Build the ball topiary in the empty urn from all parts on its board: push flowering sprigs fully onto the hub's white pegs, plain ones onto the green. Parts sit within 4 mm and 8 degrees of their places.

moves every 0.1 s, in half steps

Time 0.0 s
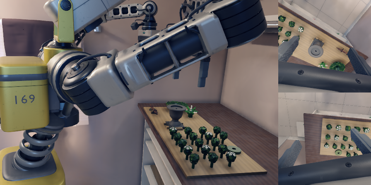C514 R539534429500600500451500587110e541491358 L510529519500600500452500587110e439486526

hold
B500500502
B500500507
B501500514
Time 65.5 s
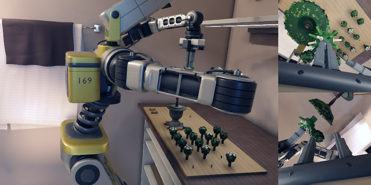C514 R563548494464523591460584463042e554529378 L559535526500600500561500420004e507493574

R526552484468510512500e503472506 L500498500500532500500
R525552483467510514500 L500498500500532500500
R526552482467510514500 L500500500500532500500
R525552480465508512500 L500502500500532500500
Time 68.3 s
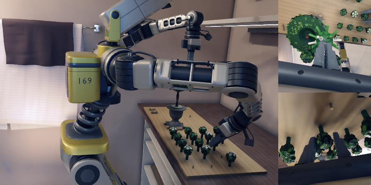C514 R583607477463582544424500435035e567525403 L559535526500600500510500400004e508495574

hold
R497500500500500500497
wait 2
R501500501
R504500504
R505496506
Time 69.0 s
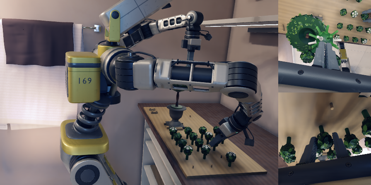C514 R583607477462582543424499435034e567526403 L559535525500600500510500400004e508495574

R505486506
R504462504
R503434503503500497500
R494420505510498496500
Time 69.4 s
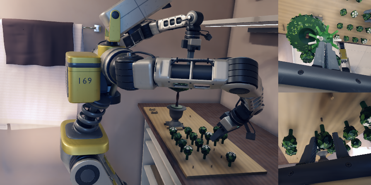C514 R584599478463582544424501435035e566522402 L559535526500600500510500400004e508495574

R482422510520494493500
R476432516528490489500
R475442517532490488500
R474450518535490488500
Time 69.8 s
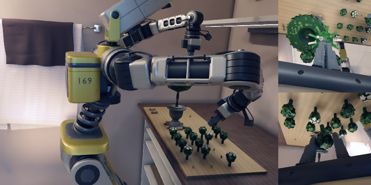C514 R579584481466575557429519433034e562518392 L559535526500600500510500400004e508495574

R474454518533490486500
R474454518532490488500
R474454518533490489500
R474454518533490489500
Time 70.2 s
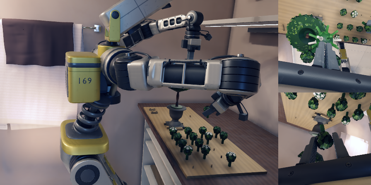C514 R573574485468562572437542435034e558521384 L559535526500600500510500400004e508495574

R472452517532492488500
R472452517533492486500
R472452517533490486500
R474452516532490488500e489514485
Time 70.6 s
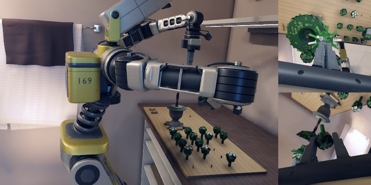C514 R567563489468546583447564444034e554525379 L559535526500600500510500400004e508495574

R472452514533490489500e489512485
R471452515533490489500
R472452514532490488500
R472450514533490486500
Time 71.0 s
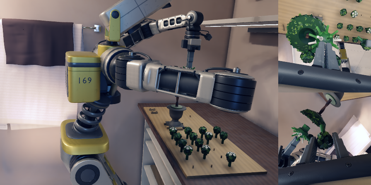C514 R561552492465528590457580458034e553528377 L559535526500600500510500400004e508495574

R472450514533490486500
R471452518532490488500
R472450525532490488500
R481458539526492490500
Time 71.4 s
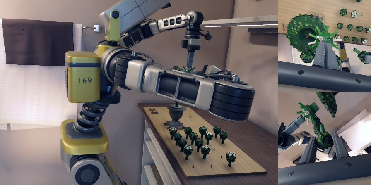C514 R556543495461512591467591474034e553533378 L559535526500600500510500400004e508495574

R497474556514496495500
R504488553
R504496526
R503500506
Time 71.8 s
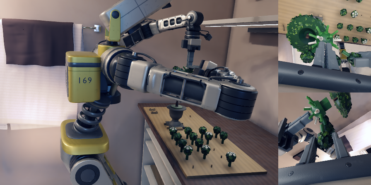C514 R555538505459504591471594482034e559535386 L559535526500600500510500400004e508495574

hold
hold
R500502503499500501496
R500504506499500501509
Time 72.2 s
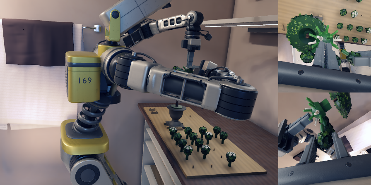C514 R555538506459505591470594482034e559535386 L559535526500600500510500400004e508495574

R500504508
R501504510
R502502511
R502502511
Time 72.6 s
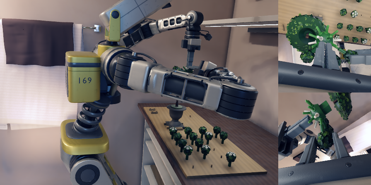C514 R555539508459505591470594482035e560535388 L559535526500600500510500400004e508495574

R502502514
R503504516
R503504516
R502502514
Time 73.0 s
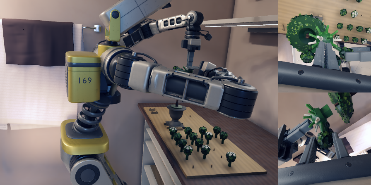C514 R556539512459505591470594482035e561536391 L559535526500600500510500400004e508495574

R502502509
hold
R500500500
hold
R500500500500500500510
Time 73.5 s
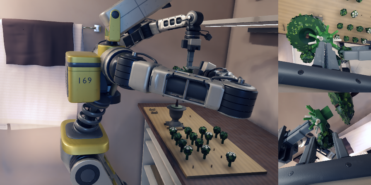C514 R556539512459505591470594482035e562536392 L559535526500600500510500400004e508495574

R500500500500500500507
hold
hold
R499498496
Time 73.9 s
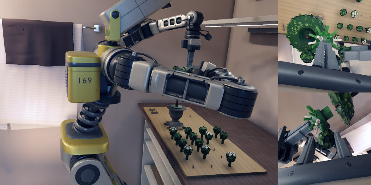C514 R556540512459505591470594482042e562536392 L559535525500600500510500400004e508495574

R503496468
R509496438499500501500
R519508419490502504500
R524524416481504506500
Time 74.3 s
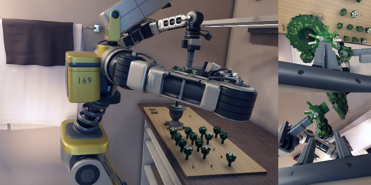C514 R558540501460507591469593479042e557534383 L559535525500600500510500400004e508495574

R529538431474508510500 L499500501500506500500
R531548448468510512500 L500500500500514500500
R532552455467510514500 L501500501500524500500
R532552455467510514500 L500500500500530500500
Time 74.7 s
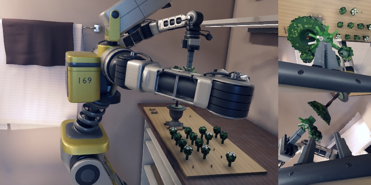C514 R565549488465524590459583462042e551530374 L559535526500600500499500400004e508496574

R531552456467508514500 L500498500500532500500
R532552455467508514500e493480493 L500498500500532500500e501502499
R531552454465510512500 L500500500500532500500
R531550454465510512500 L500500500500532500500
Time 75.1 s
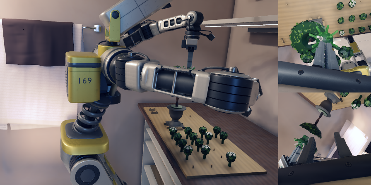C514 R571561478467543584448566446042e549527373 L559535526500600500475500403004e509497574

R529550452467510514500 L500500500500532500500
R528550453467510514500 L500500500500530500500
R528552453465510512500 L500500500500524500500
R531550454467508511500 L500500500500518500500
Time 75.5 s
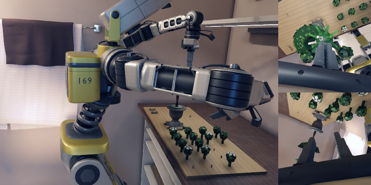C514 R578572467468560574437545436042e549525373 L559535526500600500454500411004e509498574

R529550452467508514500 L500500500500510500500
R528550451467510514500
R529548452465510512500
R529550452465510512500
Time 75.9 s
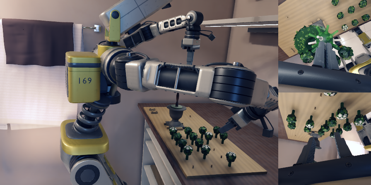C514 R584583456466573559429521433042e552524376 L559535526500600500450500413004e509498574

R528558453468510512500
R524566457470508511500
R513576475480506507500e521508529
R500580494490502504500e519520524
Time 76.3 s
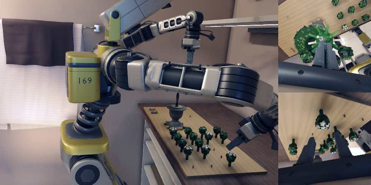C514 R589597448463581545424501435042e557526382 L559535526500600500450500413004e509498574

R494564500e511520515
R492540497e503512503
R495518497e499506499
R499504499e499504499
